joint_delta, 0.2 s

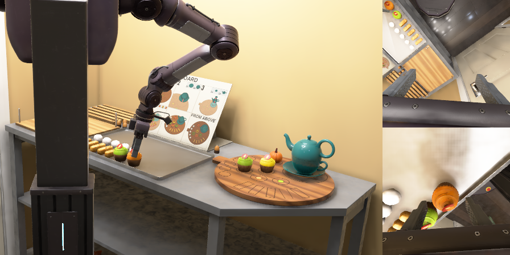R joints 29 64 -77 108 -45 -22 27, 300 -218 61, 1 24 -97, -100 5 0, 70. L joints 150 19 -138 83 -81 57 135, 513 189 591, 0 0 -100, 0 100 0, 110. Torso joints 909. Base. Camera -1384 -116 665, 94 -17 -29, -16 -99 5

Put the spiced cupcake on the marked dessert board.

R487479493464525502477497 L501501501501500500501500 B500500500
